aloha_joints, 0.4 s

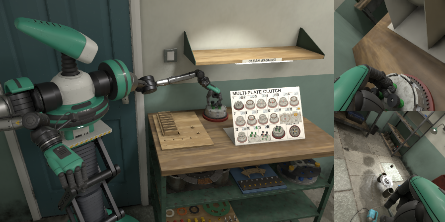R joints 112 71 -98 124 69 -63 48, 485 -202 278, 13 2 -99, 97 21 13, 5, tips 15 32 125, 16 61 126, 7 43 74, -10 40 66, -21 39 59. L joints -38 53 74 63 62 -63 -15, 141 842 104, -1 0 -100, -65 -76 0, 36, tips 19 -16 125, 24 -67 125, 6 -66 125, -10 -41 65, -21 -39 59. Torso joints 315. Base. Camera 1076 -389 801, -67 59 -44, 66 75 0
[-0.656, 0.926, 1.296, 1.104, 1.087, -1.102, -0.260, 0.37, 0.019, -0.016, 0.125, 0.024, -0.067, 0.125, 0.006, -0.066, 0.125, -0.010, -0.041, 0.065, -0.021, -0.039, 0.059, 1.959, 1.240, -1.704, 2.173, 1.204, -1.093, 0.832, 0.05, 0.015, 0.032, 0.125, 0.016, 0.061, 0.126, 0.007, 0.043, 0.074, -0.010, 0.040, 0.066, -0.021, 0.039, 0.059, 0.315, 0.000, 0.000, 0.000]

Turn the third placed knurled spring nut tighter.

[-0.655, 0.929, 1.293, 1.098, 1.087, -1.101, -0.262, 0.27, 0.015, -0.026, 0.124, 0.024, -0.067, 0.125, 0.006, -0.066, 0.125, -0.010, -0.040, 0.066, -0.022, -0.039, 0.059, 1.960, 1.239, -1.704, 2.172, 1.204, -1.093, 0.833, 0.05, 0.015, 0.033, 0.125, 0.016, 0.061, 0.126, 0.006, 0.043, 0.074, -0.010, 0.040, 0.066, -0.021, 0.039, 0.059, 0.315, 0.000, 0.000, 0.000]
